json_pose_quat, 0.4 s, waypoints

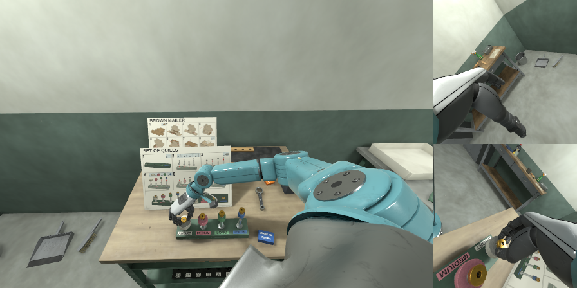R 417 -217 918, 0 -1 -100, 43 90 -1, 18, tips 15 30 124, 25 63 125, 6 63 124. L 330 461 1230, 1 0 -100, -87 -50 -1, 96, tips 15 12 123, 21 -106 124, 4 -106 125. Base. Head -46 36. Camera 87 -63 1541, 56 -58 -59, -72 -70 0
{"right": {"position": [0.417, -0.217, 0.918], "rotation": [0.001, 0.222, 0.975, -0.006], "gripper": 0.018, "thumb": [0.015, 0.030, 0.124], "index": [0.025, 0.063, 0.125], "middle": [0.006, 0.063, 0.124]}, "left": {"position": [0.330, 0.461, 1.230], "rotation": [0.003, -0.865, 0.502, -0.004], "gripper": 0.096, "thumb": [0.015, 0.012, 0.123], "index": [0.021, -0.106, 0.124], "middle": [0.004, -0.106, 0.125]}, "base": [0.000, 0.000, 0.000], "head": [-0.799, 0.635]}

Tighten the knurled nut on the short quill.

{"right": {"position": [0.419, -0.215, 0.920], "rotation": [0.000, -0.201, 0.980, -0.001], "gripper": 0.016, "thumb": [0.015, 0.031, 0.124], "middle": [0.006, 0.062, 0.124]}, "left": {"position": [0.329, 0.461, 1.231]}, "head": [-0.796, 0.635]}
